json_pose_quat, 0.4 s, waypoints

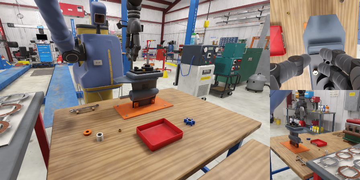R 620 21 331, 0 -1 -100, -99 16 0, 14, tips 0 -19 177, 15 17 178, -15 17 178. Camera 1212 -310 384, -81 48 -33, 50 87 2
{"arm": {"position": [0.620, 0.021, 0.331], "rotation": [0.004, 0.648, -0.762, 0.004], "gripper": 0.014, "thumb": [0.000, -0.019, 0.177], "index": [0.015, 0.017, 0.178], "middle": [-0.015, 0.017, 0.178]}}

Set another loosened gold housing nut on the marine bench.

{"arm": {"position": [0.561, 0.083, 0.312], "rotation": [0.006, 0.616, -0.788, 0.001]}}
